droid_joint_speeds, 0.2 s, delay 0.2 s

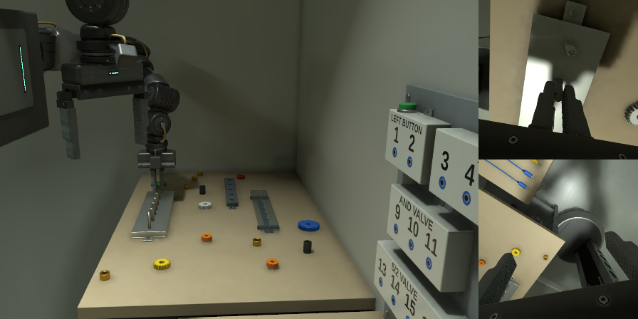R joints 131 33 -113 128 -70 28 -141, 418 -222 356, 0 0 -100, -59 -80 0, 110. L joints 83 71 -116 123 -62 -20 55, 329 433 53, 0 0 -100, 99 12 0, 11. Torso joints 835. Base. Camera 654 -881 517, -5 96 -27, 100 6 0

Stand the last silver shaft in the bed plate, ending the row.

[0.00, 0.01, 0.00, 0.01, 0.00, 0.00, 0.00, 0.00, 0.00, -0.01, 0.00, 0.02, -0.01, -0.02, -0.01, 0.77, 0.000, 0.000, 0.000, 0.00]
